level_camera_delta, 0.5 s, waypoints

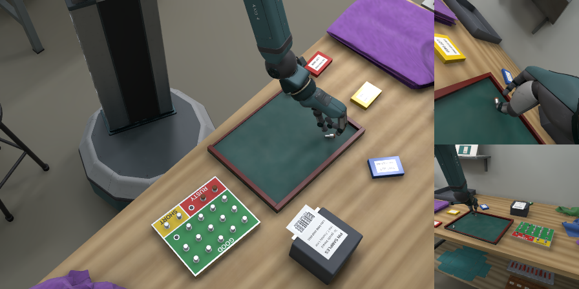R 282 1091 736, 19 97 -16, 84 -24 -48, 11, tips 15 28 124, 15 65 125, 6 43 73. Camera 1133, -1 84 54, 100 1 0

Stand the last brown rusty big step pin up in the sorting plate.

R500504499566566442501t500500501i500500500m500500500
